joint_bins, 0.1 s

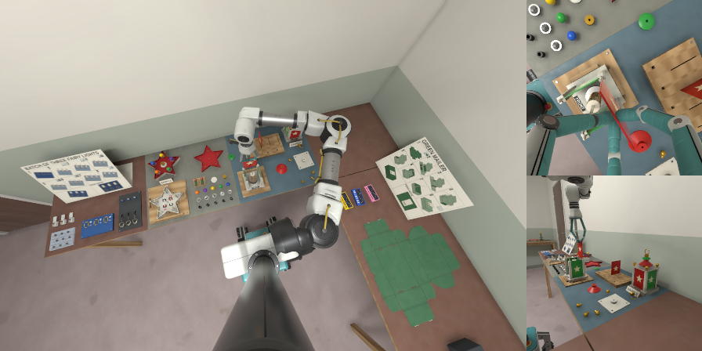R joints 95 36 -93 104 -90 88 -53, 479 -66 265, 7 0 -100, 50 -86 4, 0, tips 0 -4 199, 6 4 200, -4 3 199. Torso joints 427. Base. Camera 38 -22 1146, 35 -10 -93, -28 -96 0

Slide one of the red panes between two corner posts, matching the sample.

128 128 128 128 128 128 128 38 128 128 128 128 128 128 128 128 128 128 128 128 128
